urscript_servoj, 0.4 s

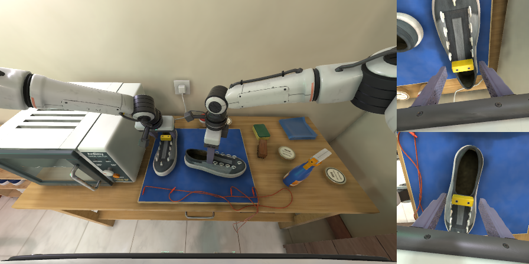R joints 98 16 -116 90 99 -67 -7, 462 -53 123, 0 0 -100, 98 -21 0, 72. L joints 102 30 -125 100 -110 53 -101, 551 152 123, 38 -1 -92, 1 100 0, 72. Torso joints 362. Base. Head 0 49. Camera 148 0 608, 66 0 -75, 0 -100 0
servoj([1.7071, 0.2716, -2.0225, 1.5621, 1.7208, -1.1621, -0.1256]) # right
rq_move(112) # right
servoj([1.7726, 0.5205, -2.1803, 1.7372, -1.9146, 0.9166, -1.7667]) # left
rq_move(112) # left
set_torso([0.362])
set_base([0.000, 0.000, 0.0000])
set_head([0.0017, 0.8502])

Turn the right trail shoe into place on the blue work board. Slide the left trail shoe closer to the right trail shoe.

servoj([1.6898, 0.2661, -2.0314, 1.5501, 1.7086, -1.1476, -0.1267]) # right
rq_move(169) # right
servoj([1.7415, 0.5219, -2.1689, 1.7275, -1.9436, 0.9165, -1.7593]) # left
rq_move(168) # left
set_base([0.000, 0.000, -0.0001])
set_head([0.0005, 0.8485])
